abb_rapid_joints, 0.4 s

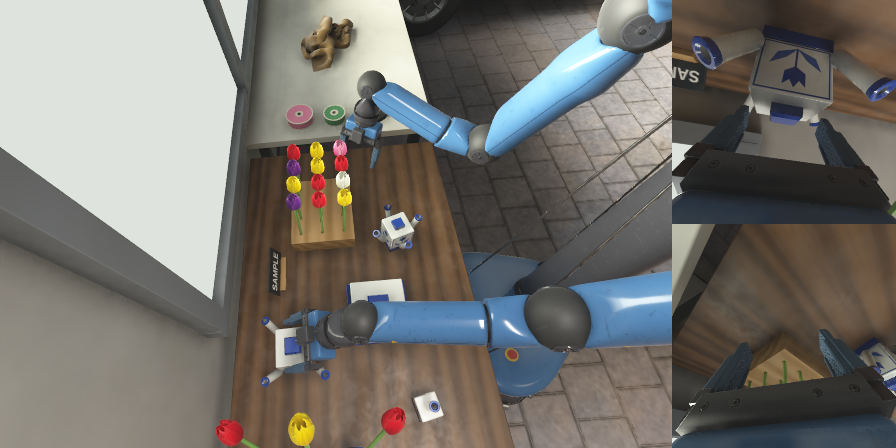R joints 47 14 95 15 -106 -84, 426 -508 823, 22 13 -97, -66 75 -5, 94. L joints -23 42 39 -11 -36 16, 769 -50 826, 70 -17 -69, 23 97 -1, 94. Torso joints 645. Base. Camera 665 121 1618, -11 -48 -87, -94 33 -7
T_ROB_R: MoveAbsJ [47.4,14.4,95.4,15.4,-106.0,-84.0], vmax, fine, tool0;
T_ROB_R: g_MoveTo 94.0;
T_ROB_L: MoveAbsJ [-23.1,42.1,39.4,-11.3,-36.2,16.2], vmax, fine, tool0;
T_ROB_L: g_MoveTo 94.0;
Set_torso [644.8];
Set_base [0.0,0.0,0.0];

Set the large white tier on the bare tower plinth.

T_ROB_L: MoveAbsJ [-23.1,43.5,33.6,-12.7,-32.0,17.9], vmax, fine, tool0;
Set_base [-0.1,-0.1,0.0];
